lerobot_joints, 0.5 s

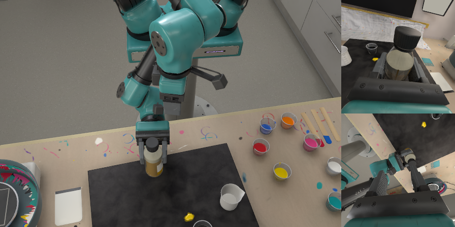R joints -23 37 79 -19 73 134, 669 -98 360, 1 0 -100, 97 -23 1, 57. L joints -37 66 90 40 -66 145, 712 -160 166, 100 -5 -8, -4 -100 1, 50. Camera 1159 -149 957, -60 5 -80, 9 100 0
{"right_j1.pos": -23.4, "right_j2.pos": 37.2, "right_j3.pos": 78.8, "right_j4.pos": -19.4, "right_j5.pos": 72.9, "right_j6.pos": 133.8, "right_grip.pos": 60, "left_j1.pos": -37.2, "left_j2.pos": 66.1, "left_j3.pos": 89.5, "left_j4.pos": 40.3, "left_j5.pos": -65.8, "left_j6.pos": 144.7, "left_grip.pos": 53}

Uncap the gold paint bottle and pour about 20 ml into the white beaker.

{"right_j1.pos": -24.2, "right_j2.pos": 41.6, "right_j3.pos": 73.7, "right_j4.pos": -19.2, "right_j5.pos": 73.9, "right_j6.pos": 138.3, "right_grip.pos": 60, "left_j1.pos": -28.6, "left_j2.pos": 58.0, "left_j3.pos": 99.1, "left_j4.pos": 30.7, "left_j5.pos": -65.1, "left_j6.pos": 148.7, "left_grip.pos": 44}
